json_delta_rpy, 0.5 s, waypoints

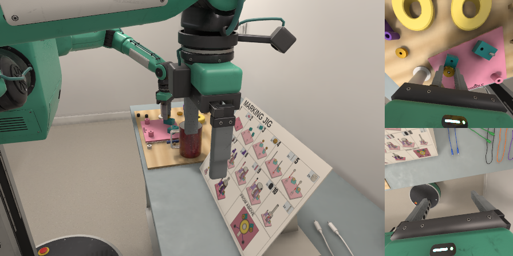R 424 -549 384, 0 0 -100, 0 -100 0, 110. L 533 284 60, 0 0 -100, -57 -83 0, 27. Base. Camera 313 -871 579, 26 86 -44, 96 -27 2

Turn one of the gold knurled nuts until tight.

{"right": {"position": {"x": 0.1, "y": 0.1, "z": -0.2}, "rotation": {"roll": 0.0, "pitch": -0.1, "yaw": 0.0}}, "left": {"position": {"x": -0.3, "y": 0.0, "z": 0.2}, "rotation": {"roll": 0.3, "pitch": -0.1, "yaw": -29.2}, "grip": 0.19}, "base": {"forward": 0.0, "left": 0.1, "turn_left": 0.0}}
